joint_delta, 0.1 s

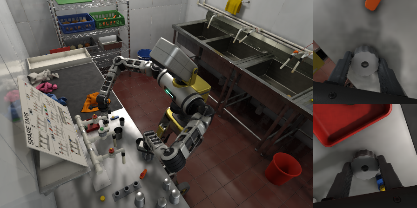R joints 77 59 -106 98 -101 65 -122, 417 -304 23, 0 0 -100, -25 -97 0, 43. L joints 89 28 -126 123 -113 60 -34, 290 101 25, 0 0 -100, 71 -71 0, 44. Torso joints 427. Base. Camera 643 662 1095, -41 -61 -68, -86 51 7

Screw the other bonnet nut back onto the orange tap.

R510507505511505513500490 L525509514522527514495490
